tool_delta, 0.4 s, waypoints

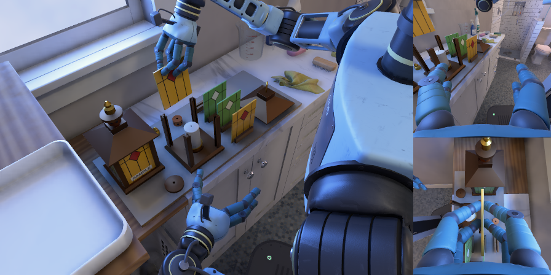R -121 416 610, -40 85 -35, -65 0 76, 0, tips 19 -6 131, 19 8 131, -19 7 131, -19 -7 131. L 12 549 334, 39 24 89, 91 0 -40, 112, tips 19 66 131, 19 -66 131, -19 -66 131, -19 66 131. Base. Camera 700, -4 74 67, 100 6 0

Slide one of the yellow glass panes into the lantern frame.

R504496506500501500500t500515492i500477486m500478487r500521488 L500500500500500500500 B500500501
